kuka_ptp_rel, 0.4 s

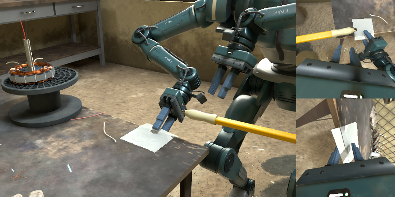R joints 32 65 -77 132 -16 -66 0, 423 -234 2, 85 0 -53, 53 1 85, 37. L joints 101 2 -100 120 61 -82 102, 353 -91 131, 52 -19 -83, -35 -94 0, 26. Torso joints 124. Camera 1075 221 432, -74 -56 -38, -60 80 -2

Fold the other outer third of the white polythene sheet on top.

R: PTP_REL {A1 -0.45, A2 1.31, A3 0.15, A4 2.55, A5 -0.09, A6 -1.22, A7 0.06}
R: GRIP(7.6)
L: PTP_REL {A1 -3.72, A2 -2.18, A3 -8.96, A4 2.76, A5 -19.98, A6 2.94, A7 4.52}
L: GRIP(11.7)
